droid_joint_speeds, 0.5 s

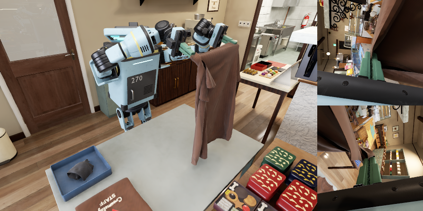R joints 125 24 -82 81 -136 81 154, 635 -159 1471, 95 -17 -28, 28 -4 96, 2. L joints 111 27 -61 85 39 -79 -42, 637 169 1467, 96 -1 -27, -27 1 -96, 3. Torso joints 516. Base. Camera 1071 -711 1649, -64 57 -51, 66 75 0

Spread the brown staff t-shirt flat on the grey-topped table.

[-0.12, -0.12, -0.06, -0.38, -0.17, -0.41, -0.06, 1.00, -0.08, -0.14, -0.04, -0.39, -0.19, 0.40, -0.06, 1.00, 0.001, 0.000, 0.000, 0.000]
